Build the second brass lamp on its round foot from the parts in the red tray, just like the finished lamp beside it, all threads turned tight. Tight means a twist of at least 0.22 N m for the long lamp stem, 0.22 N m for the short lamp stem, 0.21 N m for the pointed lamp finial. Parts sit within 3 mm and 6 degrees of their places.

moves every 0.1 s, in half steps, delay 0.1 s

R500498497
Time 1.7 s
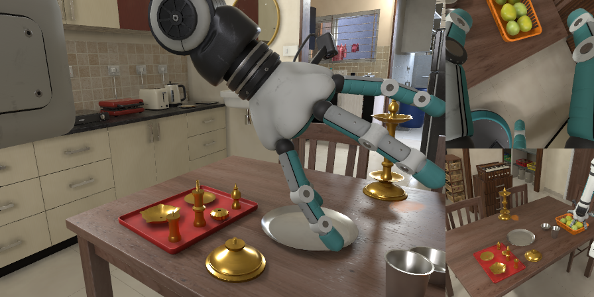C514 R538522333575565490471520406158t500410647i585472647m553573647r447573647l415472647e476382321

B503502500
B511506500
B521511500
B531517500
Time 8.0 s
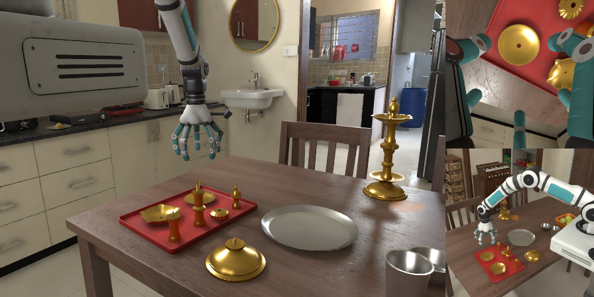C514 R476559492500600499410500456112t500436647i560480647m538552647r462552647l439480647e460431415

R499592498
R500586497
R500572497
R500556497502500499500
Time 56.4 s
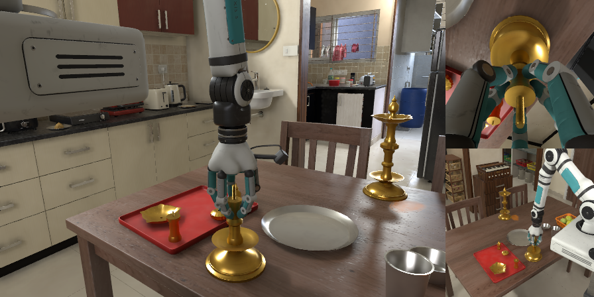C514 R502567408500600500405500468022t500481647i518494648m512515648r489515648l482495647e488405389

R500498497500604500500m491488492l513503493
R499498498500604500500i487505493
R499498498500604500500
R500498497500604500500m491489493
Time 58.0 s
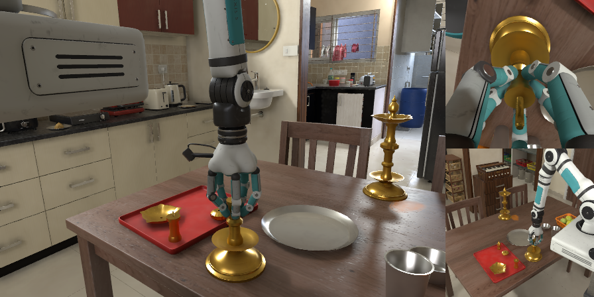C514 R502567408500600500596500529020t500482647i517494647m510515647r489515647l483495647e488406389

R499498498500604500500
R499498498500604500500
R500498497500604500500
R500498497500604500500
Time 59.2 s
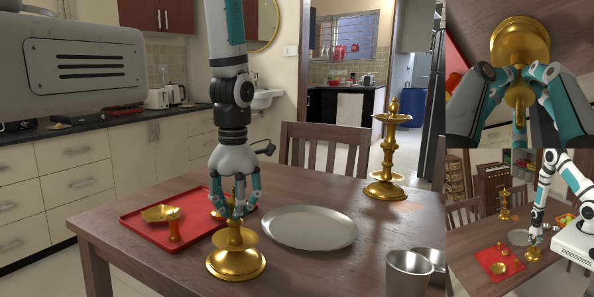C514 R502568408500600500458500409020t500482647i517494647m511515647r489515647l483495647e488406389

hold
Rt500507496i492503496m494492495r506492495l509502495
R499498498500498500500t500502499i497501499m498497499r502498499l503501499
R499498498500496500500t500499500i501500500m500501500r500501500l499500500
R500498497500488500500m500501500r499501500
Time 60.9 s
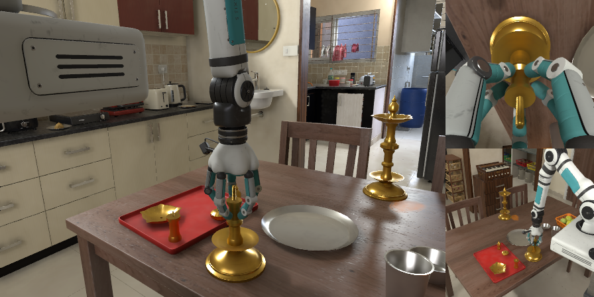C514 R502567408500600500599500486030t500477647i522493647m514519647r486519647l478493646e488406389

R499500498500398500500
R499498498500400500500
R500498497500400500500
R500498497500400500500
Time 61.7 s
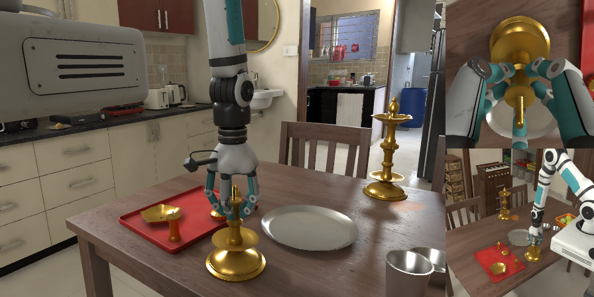C514 R502567408500600500536500593030t500477647i522493647m513518647r486519647l478493646e488406389

hold
R499500498t500503500i498501500m498498500r502498500l501500501
R499500498501502502500t500506500i494502500m497496500r504495500l505502501
R500500497501506502500t500509500i491503500m497495500r506492500l508503500
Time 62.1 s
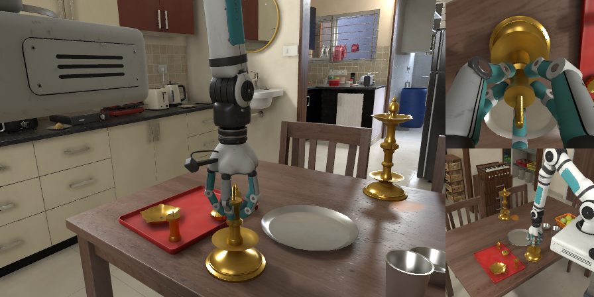C514 R502568408500600500533500594027t500478647i521493647m512517647r487518647l478493647e488406389

R500498497502514499500t500506500i495501500m497495500r504495500l506502500
R500500497502546499500t500502499i498500499m499498499r501498499l502501499
R500502500500582500500t500506496i492503495m494492495r505492494l508502495
R500504500498600501500t500511493i485505491m490487491r509486490l515504491
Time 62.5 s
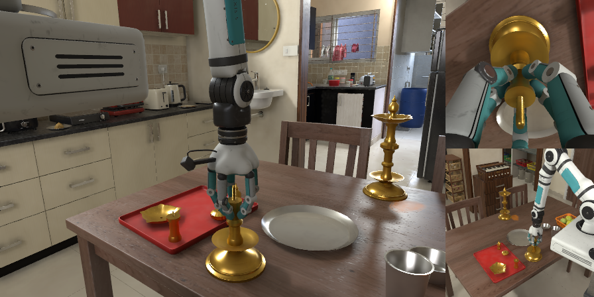C514 R502568408500600501556499583021t500481648i518494648m512515648r490516648l482495648e488406389

R500504497500604500500t500515491i481507488m487484488r511482487l519505488
R500502497500604500500i482507489m488485489r511483489l519504489
R499504498500602500500r510484489l518504490
R500504497500586500500t500514493m488486489
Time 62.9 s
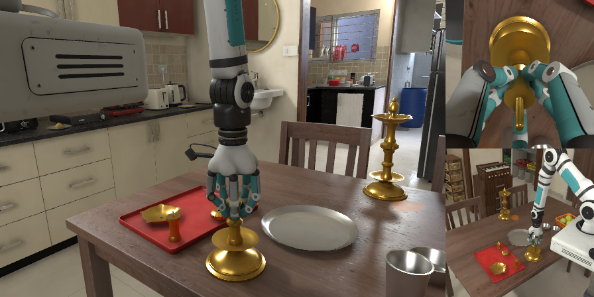C514 R502568408500600500598500519019t500482647i517494646m511514647r490514647l483495646e488406389

R500504497500566500500i483507490
R499504498500556500500
R499504498500552500500
R500504497500552500500
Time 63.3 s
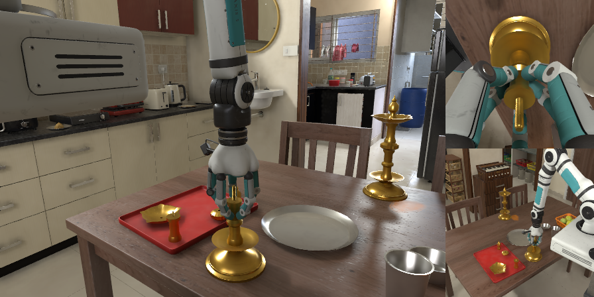C514 R502568408500600500595500469019t500483647i516495646m510514646r490514647l483495646e488406389

R500504497500552500500
R499504498502552499500
R500504497502552499500r510483489l518502490
R500504497500552500500
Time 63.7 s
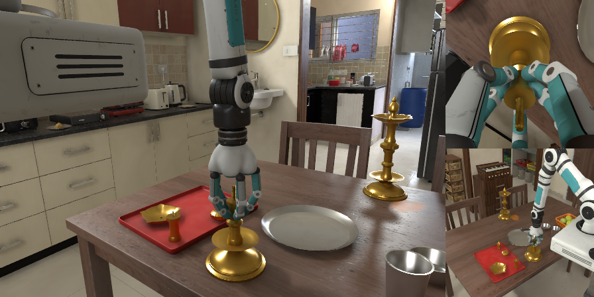C514 R502568408500600500576500435019t500483647i516495646m511514646r490515647l483495646e488406389

R499504498500552500500
R499504498500552500500
R502504499500552500500i483509489m486487489r508482489l518501490
R502504499500552500500m485488489l519499490
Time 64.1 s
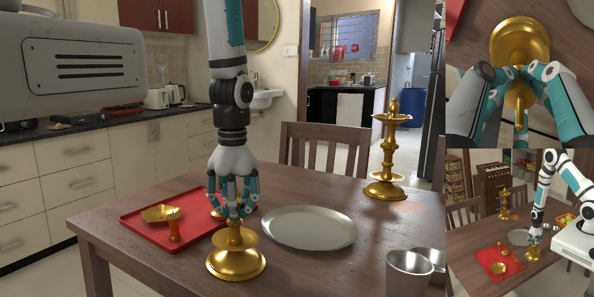C514 R502568408500600500550500413019t500483647i516493646m512513646r492516647l483497646e488406389

R500504497500552500500i485512490m484489490r506480489l520496490
R500504497500536500500i486513490m483490490r505479489l520494490
Ri486515490m482491490r503479489l520493490
hold
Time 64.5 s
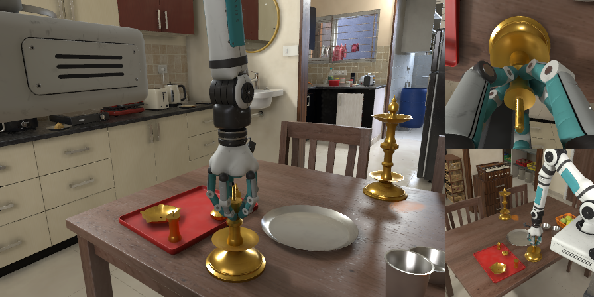C514 R502568408500600500517500402019t500483647i515491646m513511646r494517646l482497646e488407389

Ri487516490m480492490r502478489
R500498497500500500500
Rt501514492i487516490m480493490r501477489l521495490
hold
Rt501514492r500476489
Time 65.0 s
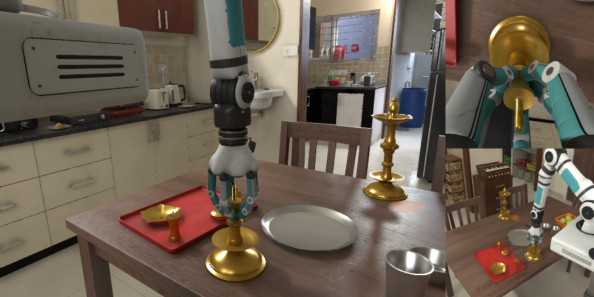C514 R503568408500600499518499402019t500482647i516494646m511513646r493516646l482495646e488406389

Ri486511491m485490491r503478489l520500490
R499500498500498500500t500507497i493501497m493495496r503490496l507505496
R496502498501488502500t500501500i502496501m503499500r501500500l497506501
R496504498503484500500t500499500m503499500r500501500l496505501
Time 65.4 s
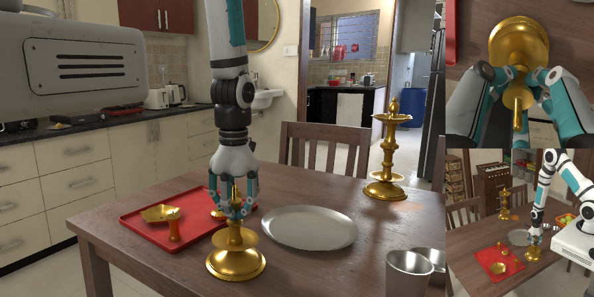C514 R503568408500600500520500402020t500482647i516503645m507515646r492516647l486486646e488406389

R497504497500484500500i502496501m503499500l496505501
R499502498500488500500t500499499i501496500m502499500r499500499l497505500
R499498498500492500500t500499499i501496500m502500499r499501499l497503499
R499494498t500495499i504494500m504503499r496504499l493502499
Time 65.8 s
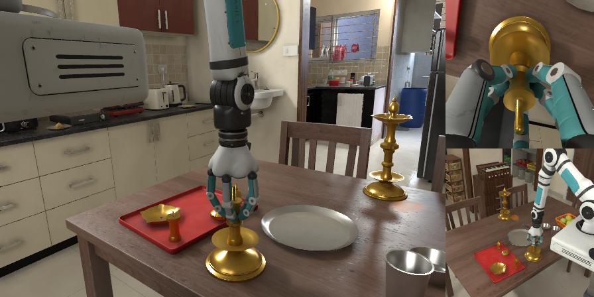C514 R502569408500600500530500405023t500480647i519499646m511516647r492518647l482491647e488407389

R499490498t500492500i509492501m506508500r493506500l491499500
R500488497t500490500i511493500m507510500r491507500l490497500
R500484497t500489500i511495500m507511500r491508500l489496500
R502472499t500491500i508497500m505508500r493507500
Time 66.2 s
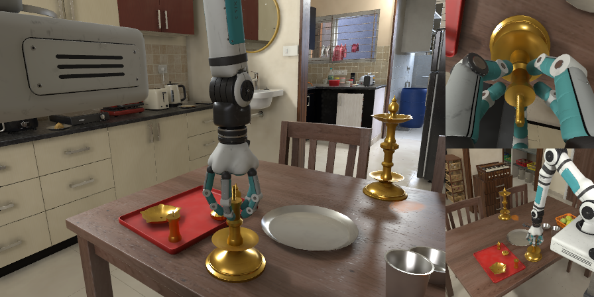C514 R502567407500600500531500405041t500471647i528491646m517523646r485523646l473491646e488405389

R500458500
R499440498
R500422500500498500500
R510426521505488496500
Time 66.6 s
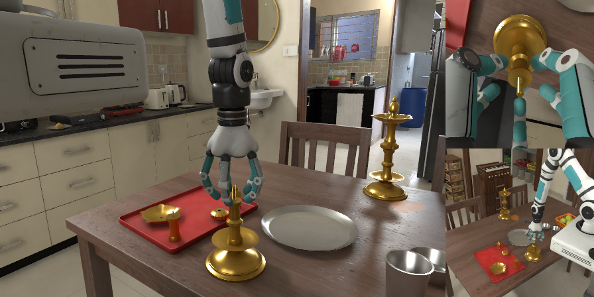C514 R502556408500600500532500405056t500464647i534489646m521529646r479529646l466489646e484398384

R523446551512474490500
R529474570521468482500
R526502570530466474500
R520518562535468467500
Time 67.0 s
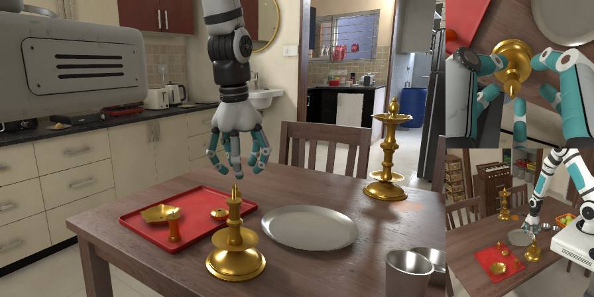C514 R507547420509599513550507413056t500464647i534489646m521529646r479529646l466489646e478391379

R515522554537470463500
R512522553538470462500
R509526553535470461500
R507530560525466462500
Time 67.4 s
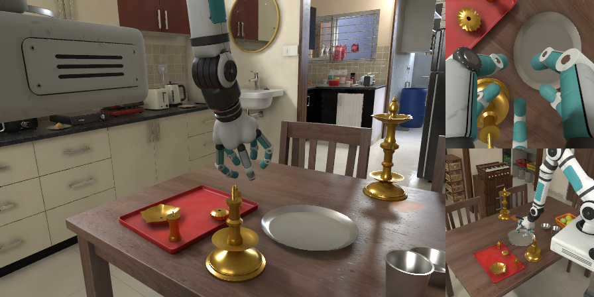C514 R511551434528586542571511430056t500464647i534489646m521529646r479530646l466489646e480397386

R503536571513460463500
R497540576501454465500
R491542572491452468500
R483542563485452471500
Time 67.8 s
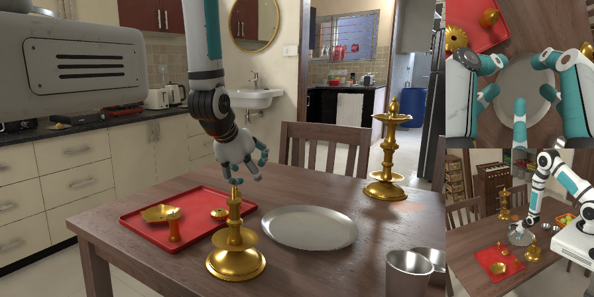C514 R512559450534575557590493457056t500464647i534489646m521529646r479530646l466489646e482411397

R474542552484452472500
R470538539475454480500
R471530528462460493500
R476524518454466502500
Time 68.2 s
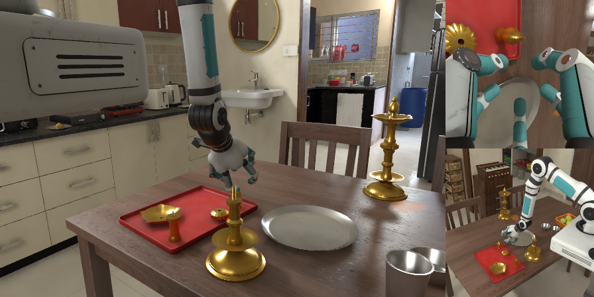C514 R506569461527579555596472493056t500464647i534489646m521529646r479530646l466489646e479420404

R478520511451468508500
R477518507450470512500
R474520504451470513500
R472522501455470512500
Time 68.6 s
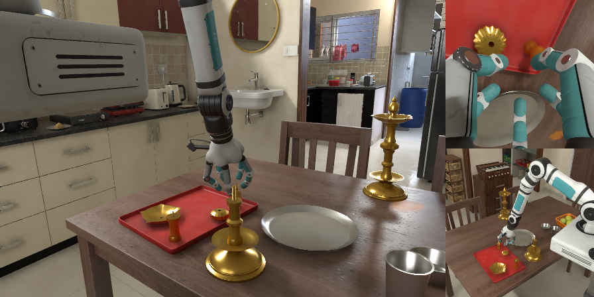C514 R500574463512596526595481526056t500464647i534489646m521529646r479530646l466489646e476421406

R472524498461472513500
R476530494471474509500
R479538494484478506500
R486534493493484504500
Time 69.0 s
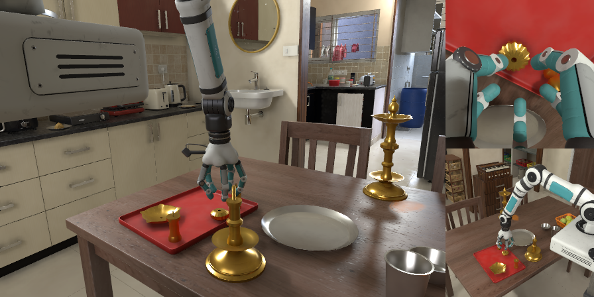C514 R494581463501600502588498548056t500464647i534489646m521529646r479530646l466489646e474430410

R492524494497492503500
R496514495500496500500
hold
hold
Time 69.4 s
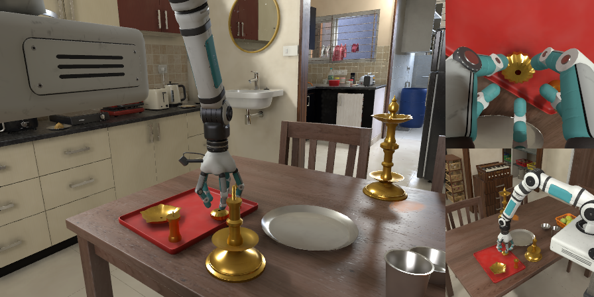C514 R492586462500600500584500553056t500464647i534489646m521529646r479530646l466489646e473436412

hold
R502504496500504500500
R500514494500506500500
R500524494500506500500
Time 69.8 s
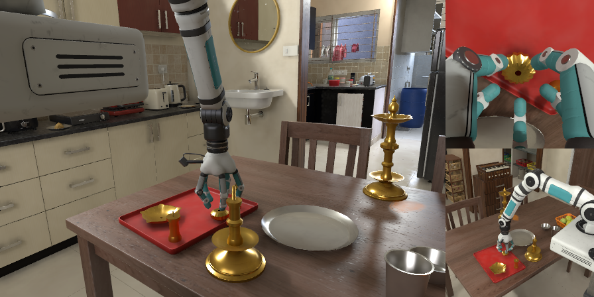C514 R492587462500600500586500552056t500464647i534489646m521529646r479530646l466489646e473436412

R499530496501508502500
R500530497
R500526497
R500516497
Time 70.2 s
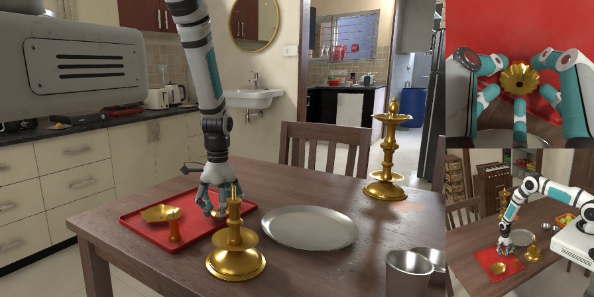C514 R492594461500600500588500548056t500464647i534489646m521529646r479530646l466489646e474442413

R502506499
R502500499
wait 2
Rt500504500i497501500m499498500r501498500l502501500
Rt500507500i494502500m497495500r503495500l506502500
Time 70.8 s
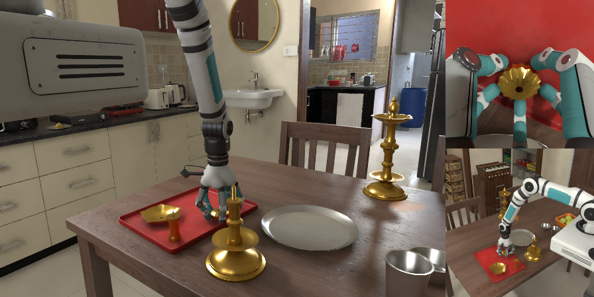C514 R492595462500600500588500548056t500464647i534489646m521529646r479530646l466489646e474444413

Rt500510500i491503500m495493500r505492500l509503500
Ri490503500m493491500r506491500l510504500
Rt500502498i499501499m499499499r501498499l501501499
Rt500505496i495502496m497496497r504494496l505502496
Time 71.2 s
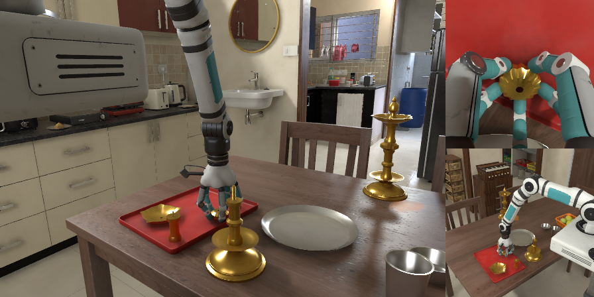C514 R492595461500600500588500548047t500469648i528491647m518525647r481526647l471490647e474444413

Rt500509495i491503494m495492495r507491494l510503494
Rm494492495
R500498497
Rr506490495
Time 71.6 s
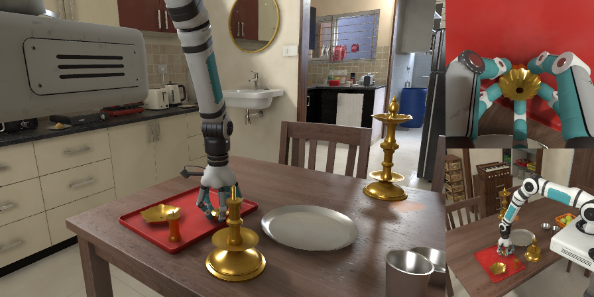C514 R492596462500600500588500548046t500470646i528491645m518525646r482526646l471491646e474444413

Rm495493497r505490496
hold
hold
R500492497
R500482497
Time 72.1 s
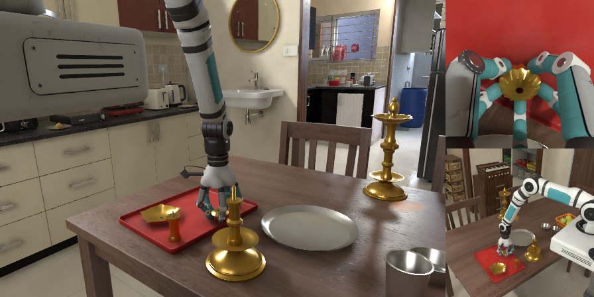C514 R492596461500600500588500548046t500470646i528491645m518525645r482526646l471491646e474444413

R503466497500498500500
R505450493500496500500
R509432479500486500500
R514422461500472500500
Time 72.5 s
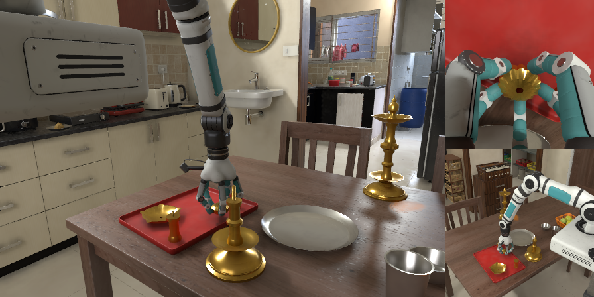C514 R492589461500600500587500550046t500469646i528491645m518525645r482526646l471491646e474438412

R522418436500454500500
R527416415500436500500
R529414406500428500500
R527414403497424500500
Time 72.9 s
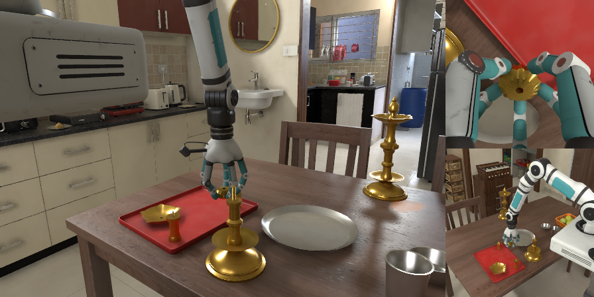C514 R497572448500600501565499576046t500470646i528491645m518525645r482526646l471491646e477419404

R524414405497424500500
R519414409499424498500
R516422417500430500500
R511434427498440501500
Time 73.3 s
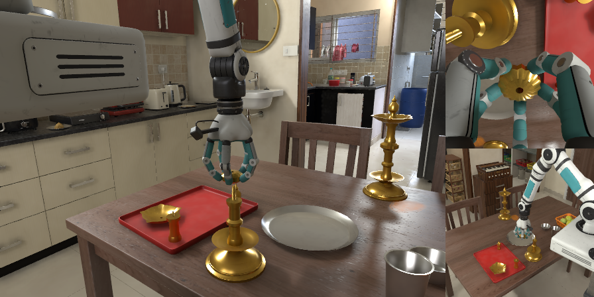C514 R502554428500600501513499599046t500470646i528491645m518525645r482526646l471491646e478399389

R508452442497452500500i492504497r505489495
R506468458497462500500
R502486472497474500500
R501496480500484500500
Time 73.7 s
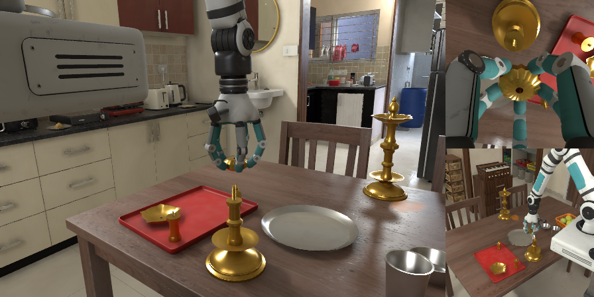C514 R504543415500600501475499597046t500469646i528491646m518525645r481526646l471490646e477389378

hold
hold
hold
R499500493
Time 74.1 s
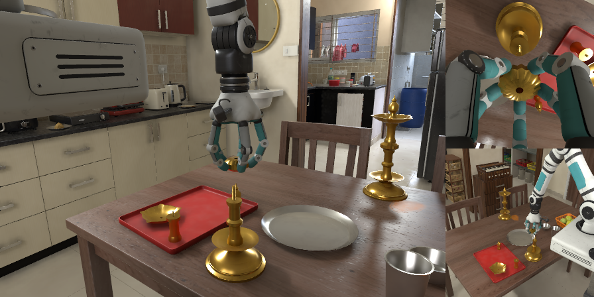C514 R504543413500600501468499595046t500469646i528491646m518525645r481526646l471490646e477388377

R498504486
R496510480
R495512476
R496514477
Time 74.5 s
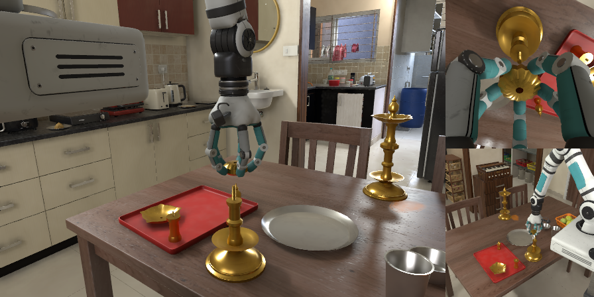C514 R503545410500600500468500595046t500469646i528491646m518525645r481526646l471490646e478389377

R496514483
R496512490i492502497m496492496
R499508496
R500506497
